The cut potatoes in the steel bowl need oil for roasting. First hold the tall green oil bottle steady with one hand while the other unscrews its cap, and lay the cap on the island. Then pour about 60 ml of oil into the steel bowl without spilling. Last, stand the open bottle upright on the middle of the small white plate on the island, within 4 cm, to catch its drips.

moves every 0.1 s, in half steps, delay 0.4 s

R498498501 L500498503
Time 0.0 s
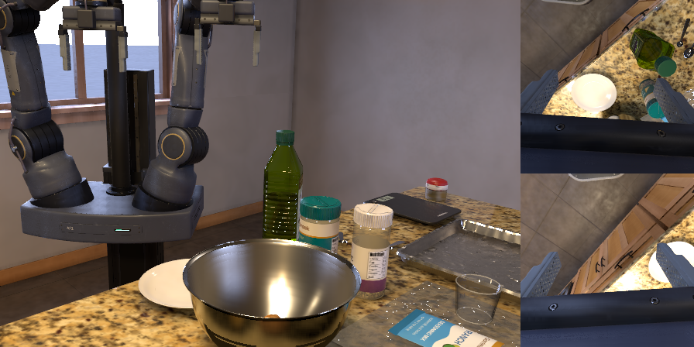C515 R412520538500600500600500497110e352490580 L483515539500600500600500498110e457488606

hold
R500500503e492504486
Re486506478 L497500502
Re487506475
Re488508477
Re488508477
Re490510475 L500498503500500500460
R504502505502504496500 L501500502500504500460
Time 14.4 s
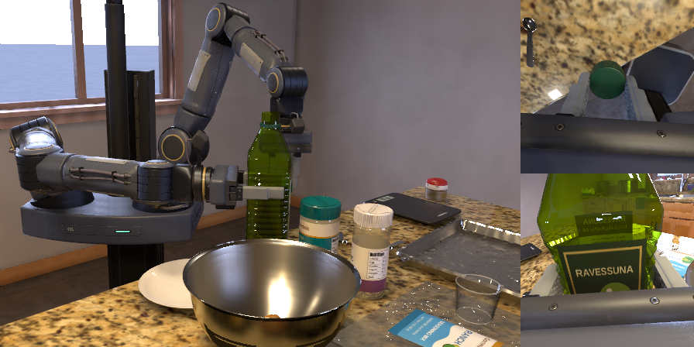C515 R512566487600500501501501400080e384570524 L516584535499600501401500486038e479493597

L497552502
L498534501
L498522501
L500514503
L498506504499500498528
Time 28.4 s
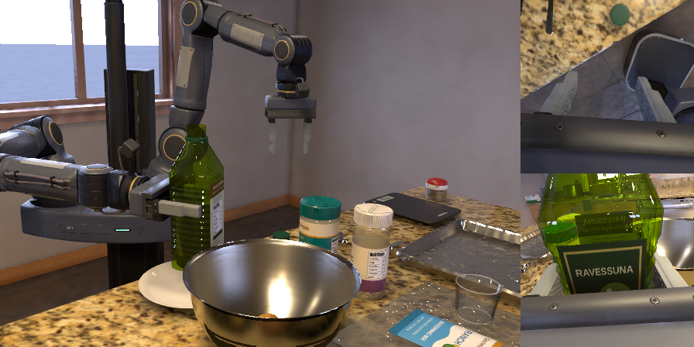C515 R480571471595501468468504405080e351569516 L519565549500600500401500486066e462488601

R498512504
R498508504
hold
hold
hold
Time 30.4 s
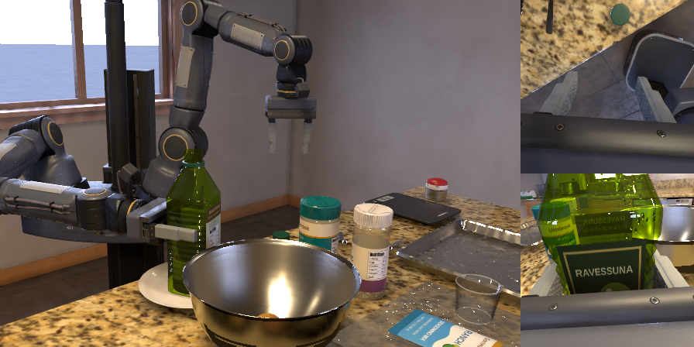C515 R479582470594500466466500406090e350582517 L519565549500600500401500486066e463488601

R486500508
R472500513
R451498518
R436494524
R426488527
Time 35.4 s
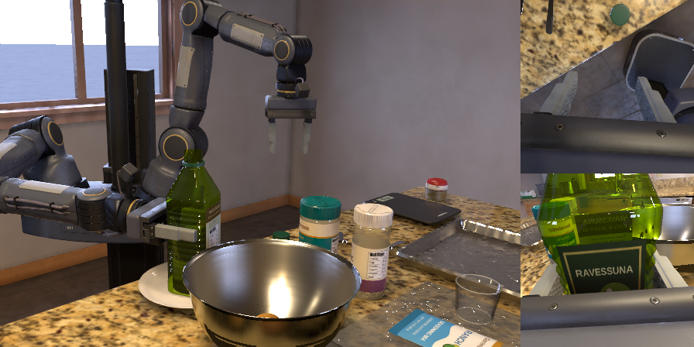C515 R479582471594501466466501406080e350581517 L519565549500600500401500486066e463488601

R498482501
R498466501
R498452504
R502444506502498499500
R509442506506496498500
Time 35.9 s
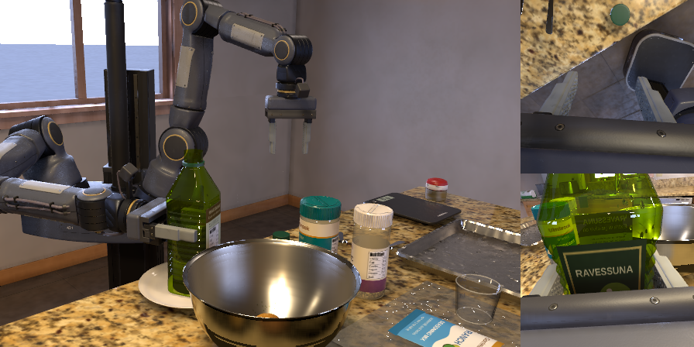C515 R479582470594501466466501406080e350581517 L519565549500600500401500486066e463488601

R524458510513494498500
R538476515522490496500
R547488518530486493500
R550490518533486494500
R550492518533486494500e554484510
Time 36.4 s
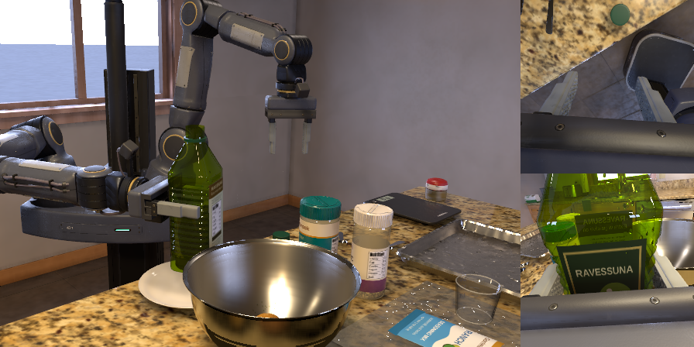C515 R480570471595501468468504405080e351570516 L519565549500600500401500486066e462488601

R551488520533486494500e558488512
R551492520534484495500
R552492521535484494500
R551492520534486495500
R551492520535486494500
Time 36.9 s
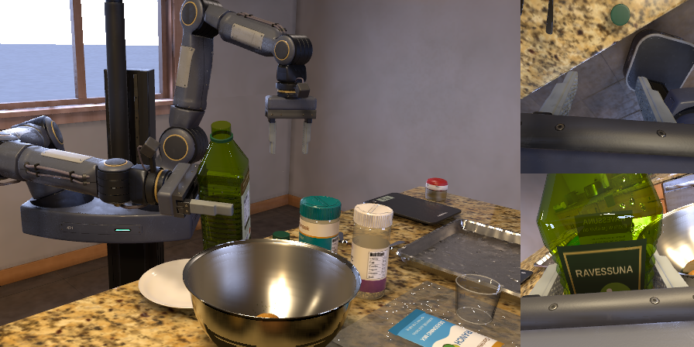C515 R494568475598503481481532407080e363563518 L519565549500600500401500486066e462488601

R543490516535488494500
R535492514535490494500
R520492508535494497500
R506494505536498499500
R500496503537500500500
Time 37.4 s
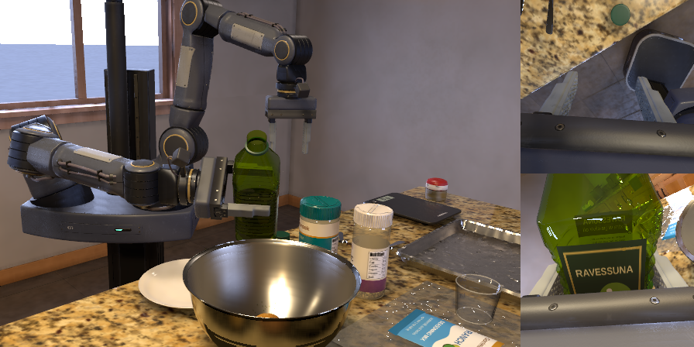C515 R508567479600502497496560420080e381561523 L519565549500600500401500486066e462488601

R497496502539502499500
R498496504540500501500
R497496502539500499500
R497494502536500499500
R497496502532500499500
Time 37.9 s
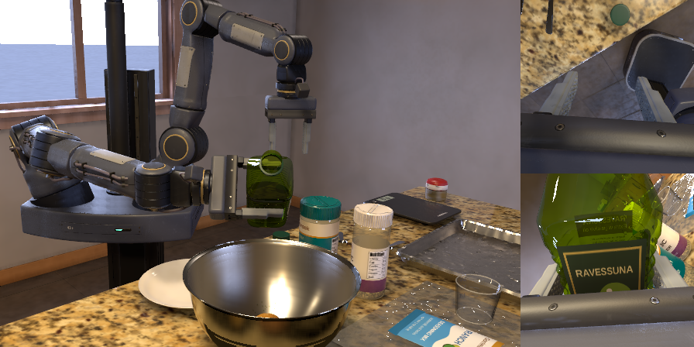C515 R512566480600500501500583444080e391563528 L519565549500600500401500486066e462488601

R498496504526500501500
R498496504523500501500
R498496504520500500500
R497496502517500500500
R497494502512500499500
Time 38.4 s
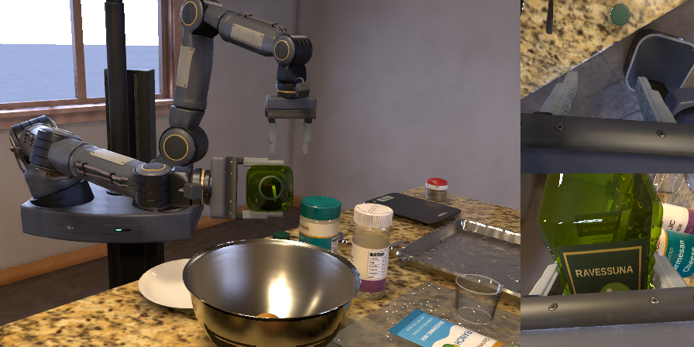C515 R512566480600500501501596471080e391562528 L519565549500600500401500486066e462488601

R495494504510500500500
R496496505510500500500
R497496502509500499500
R497496502507500500500
hold
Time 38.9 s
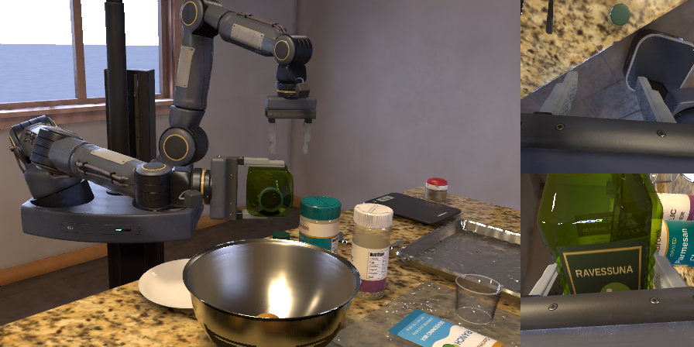C515 R513566480600500501500599487080e392562528 L519565549500600500401500486066e462488601

R498496504504500499500
hold
hold
hold
hold
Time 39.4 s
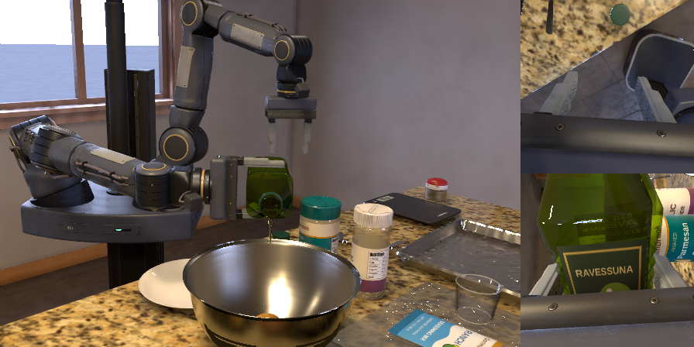C515 R512566481600500501500600494080e392561528 L519565549500600500401500486066e462488601

hold
R496494505
hold
hold
hold
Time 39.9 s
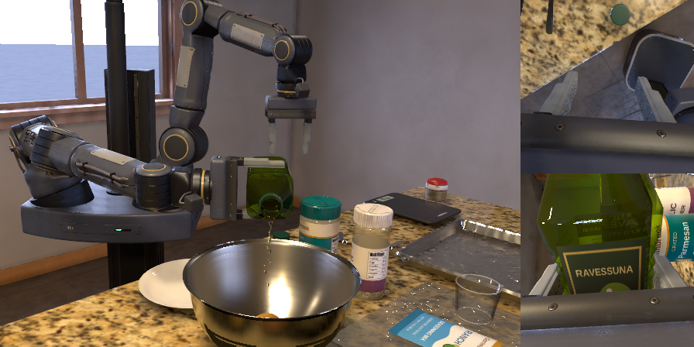C515 R513566481600500501500600495080e392562528 L519565549500600500401500486066e462488601

hold
hold
hold
hold
hold
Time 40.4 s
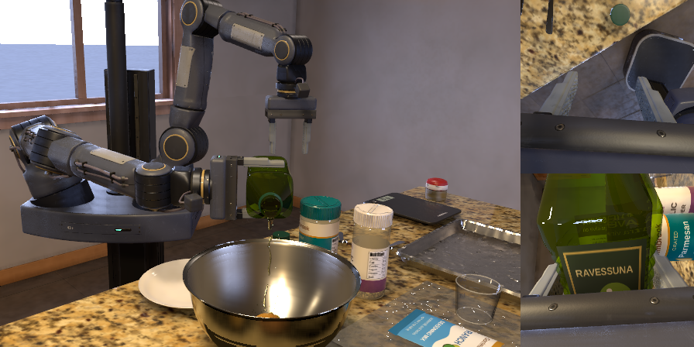C515 R512566481600500501500600495080e391561528 L519565549500600500401500486066e462488601

hold
hold
hold
hold
hold
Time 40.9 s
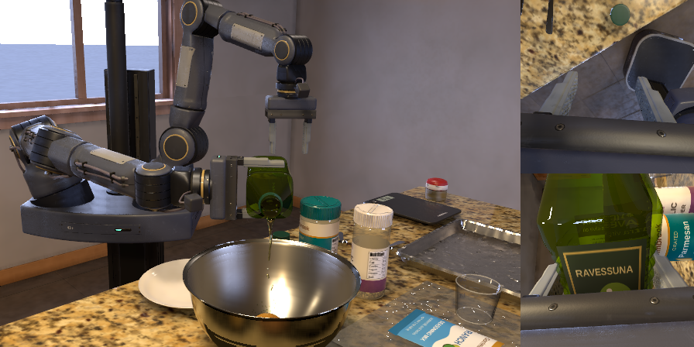C515 R512566481600500501500600495080e391561528 L519565549500600500401500486066e462488601

hold
hold
hold
hold
R498496504498500501500
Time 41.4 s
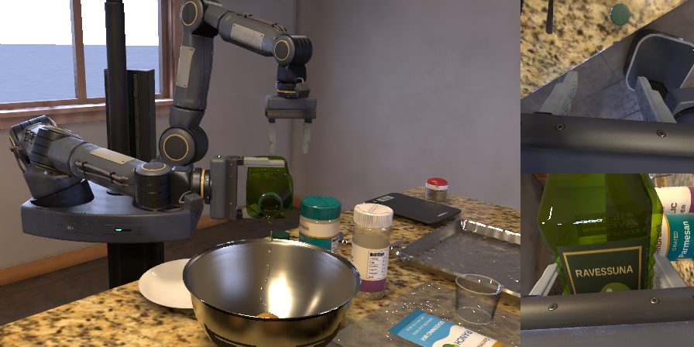C515 R512566481600500501500600495080e391561528 L519565549500600500401500486066e462488601

R498496504494500499500
R495496504490500500500
R495496504487500499500
R497494502484500499500
R498496504482500498500
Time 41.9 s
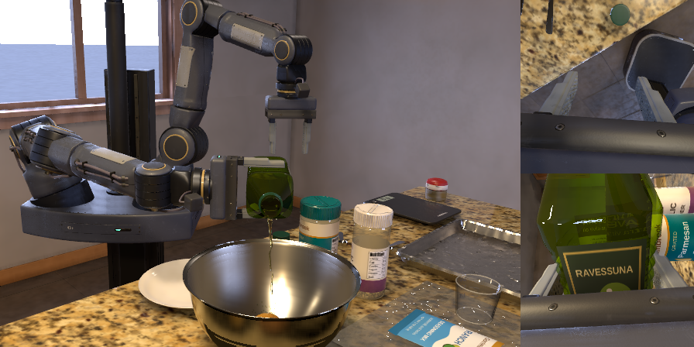C515 R513566481600500501500600494080e391561528 L519565549500600500401500486066e462488601

R498496504477500499500
R497496502473500500500
R497496502470500499500
R496496505466500500500
R496496505463500500500
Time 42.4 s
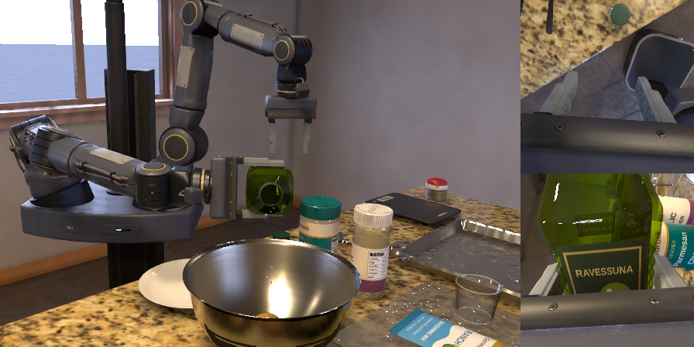C515 R512566481600500501500598478080e391562528 L519565549500600500401500486066e462488601

R497494502464500499500
R497496502464500499500
R495496504464500499500
R488496501466502500500
R478498496467506502500e467502482
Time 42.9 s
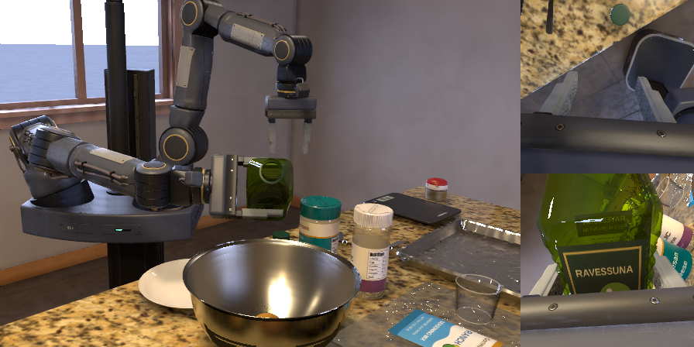C515 R512566481600501501500586448080e391562528 L519565549500600500401500486066e462488601

R463500493465510503500
R449500488466512505500
R442500485467514506500
R443502487469514505500
R443502487469514505500
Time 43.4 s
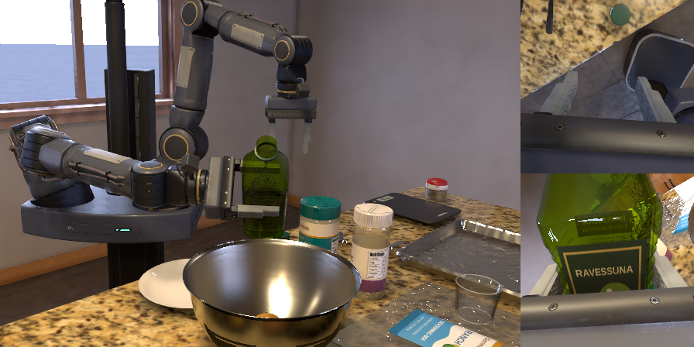C515 R511567480600501498498566425080e387562526 L519565549500600500401500486066e462488601

R443502487467514506500
R443500487466514505500
R443500487466514505500
R443502487467516506500
R449504488471514504500
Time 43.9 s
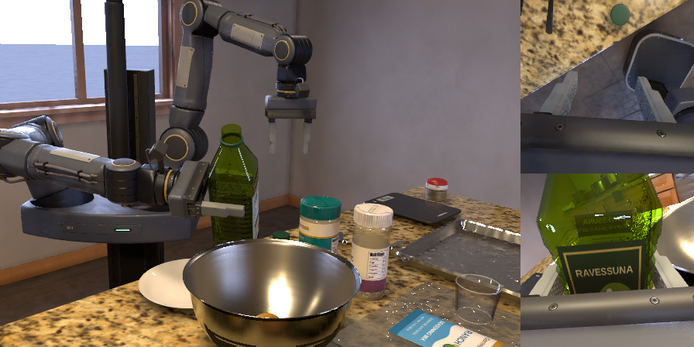C515 R495568475598504483483536408080e368562519 L519565549500600500401500486066e462488601

R460516492477510502500
R471530494484506502500
R484540499491504501500
R496542501
R501534504
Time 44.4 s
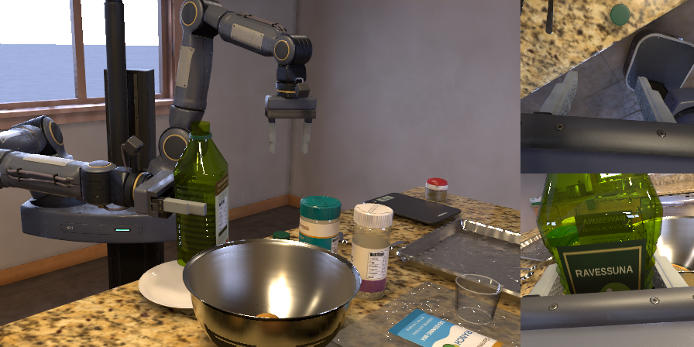C515 R482570472595502470470508405080e353567517 L519565549500600500401500486066e462488601

R497524502
R497514502
R498508504
hold
hold
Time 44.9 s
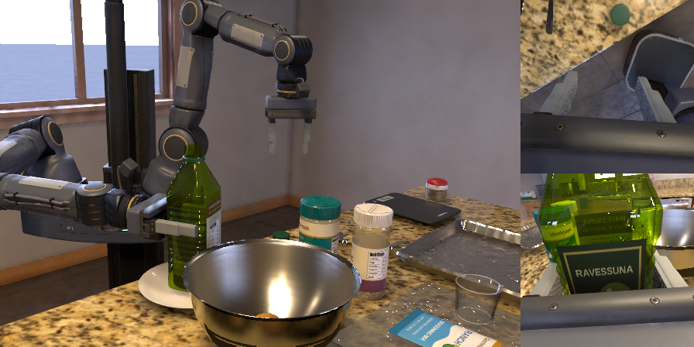C515 R479580470594501466466501406080e350579517 L519565549500600500401500486066e463488601

R498496501
hold
hold
hold
hold
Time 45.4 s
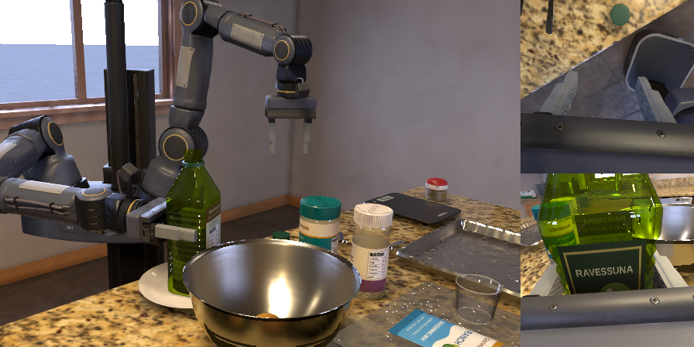C515 R479582470594501466466501406080e350581517 L519565549500600500401500486066e463488601

hold
hold
hold
R497496502500500500530
R497498502
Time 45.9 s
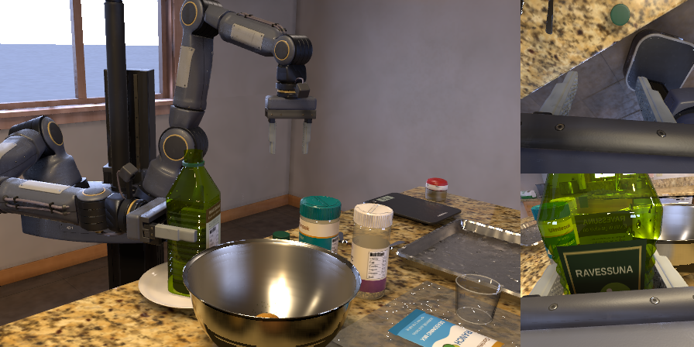C515 R479582470594501466466501406080e350581517 L519565549500600500401500486066e463488601

hold
hold
hold
hold
R500498503
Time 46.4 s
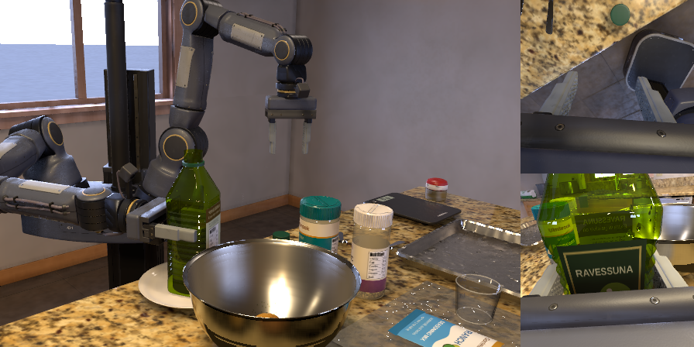C515 R479582470594501466466501406080e350581517 L519565549500600500401500486066e463488601

R494498505
R481500508497500500500
R462500515
R442496522
R430490526
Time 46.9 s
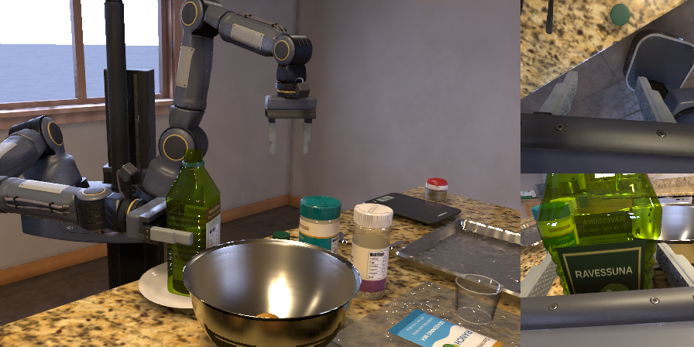C515 R479582470594501466466501406110e350581517 L519565549500600500401500486066e463488601

R422486529
R421476530
R424466528
R436464524
R454472518
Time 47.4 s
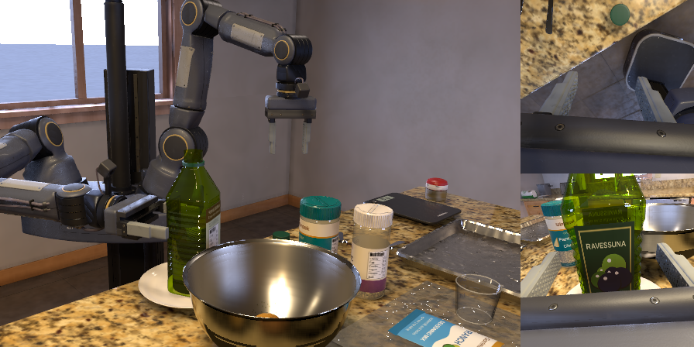C515 R466581475594500466466500406110e338582518 L519565549500600500401500486066e463488601

R475482510
hold
R498496504
hold
hold
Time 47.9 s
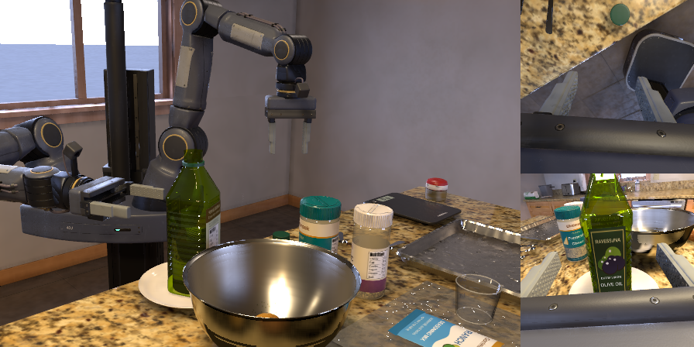C515 R450574481594500466466500406110e320575522 L519565549500600500401500486066e463488601

hold
hold
hold
hold
hold
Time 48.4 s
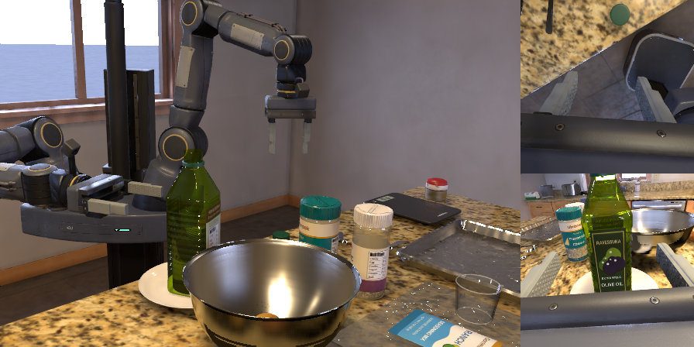C515 R449574481594500466466500406110e319574522 L519565549500600500401500486066e463488601

hold
hold
hold
hold
hold
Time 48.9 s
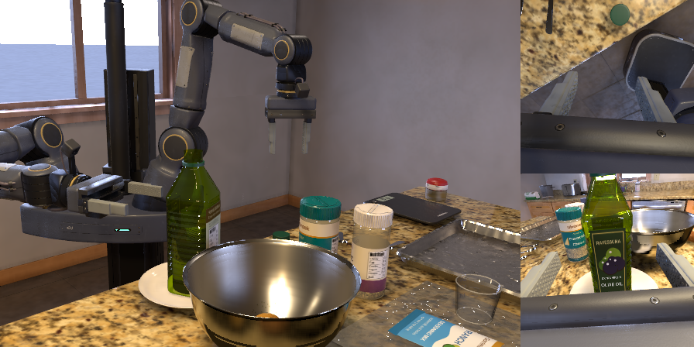C515 R449574481594500466466500406110e319574522 L519565549500600500401500486066e463488601

hold
hold
hold
hold
hold
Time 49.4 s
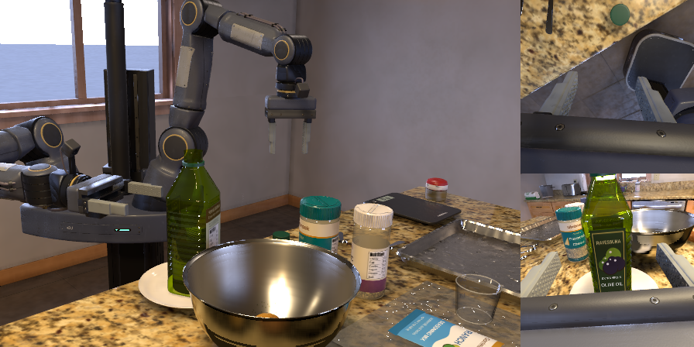C515 R449574481594500466466500406110e319574522 L519565549500600500401500486066e463488601

done
